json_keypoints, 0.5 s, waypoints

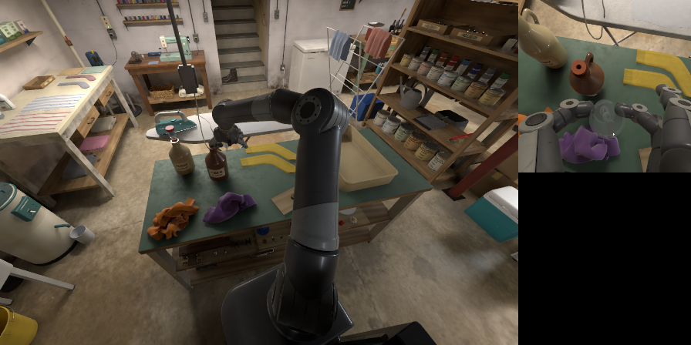R 787 -33 283, 47 -3 -88, -6 -100 0, 30, tips 0 -27 157, 30 95 176, 0 26 159, -30 97 176. Camera 14 124 900, 63 -28 -73, -40 -92 0
{"arm": {"points": [731.3, -30.0, 388.7, 789.0, -8.5, 282.7, 785.9, -58.4, 282.7], "thumb": [0.0, -27.5, 157.0], "index": [30.3, 95.2, 176.4], "middle": [0.0, 25.9, 159.1], "ring": [-30.3, 97.2, 175.7]}}

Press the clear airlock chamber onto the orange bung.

{"arm": {"points": [780.7, 18.6, 398.5, 836.9, 37.9, 292.8, 837.8, 2.9, 292.7], "thumb": [0.0, -9.6, 148.7], "index": [30.3, 95.1, 176.4], "middle": [0.0, -3.2, 142.9], "ring": [-30.3, 96.9, 175.9]}}
